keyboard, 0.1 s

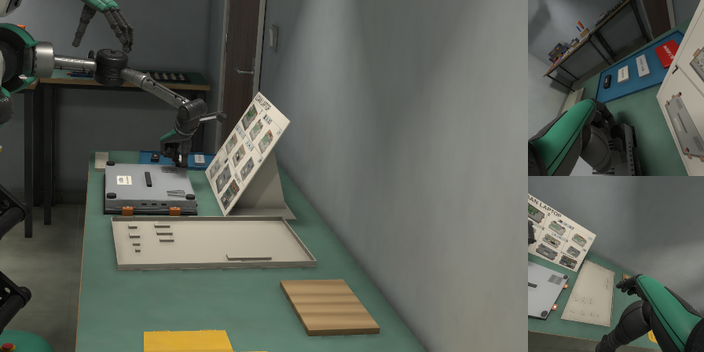R -347 216 1728, 0 100 0, 100 0 -6, 96, tips 15 -12 123, 21 106 124, 4 106 125, -13 107 122, -28 104 102. L -204 618 2196, 0 100 0, 50 0 -86, 10, tips 17 -29 107, 17 -65 108, 7 -43 74, -10 -41 66, -21 -40 59. Base. Camera 658, 2 27 96, 100 -8 0

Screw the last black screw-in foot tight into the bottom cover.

L> e6 x10 thumb 1 -4 -2 index 1 3 -2 middle 0 0 -1 ring 0 0 -1 little 0 0 -2
